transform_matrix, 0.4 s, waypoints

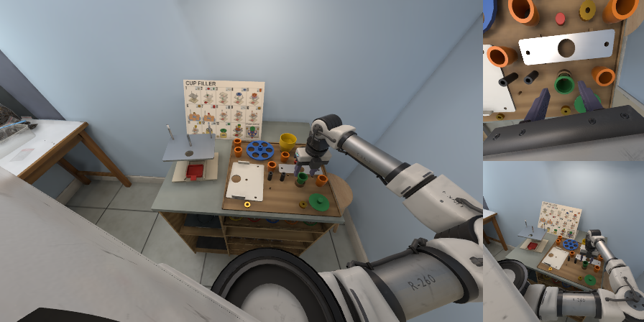R 710 -32 887, 0 1 -100, 47 -88 -1, 55. Base. Camera 242 33 1399, 61 28 -74, 41 -91 0
matrix: 0.884 0.467 0.001 0.710 0.467 -0.884 0.008 -0.032 0.004 -0.006 -1.000 0.887; gripper: 0.055
base: 0.000 0.000 0.000

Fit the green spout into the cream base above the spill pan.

matrix: 0.884 0.467 0.005 0.712 0.467 -0.884 0.000 -0.033 0.004 0.002 -1.000 0.870
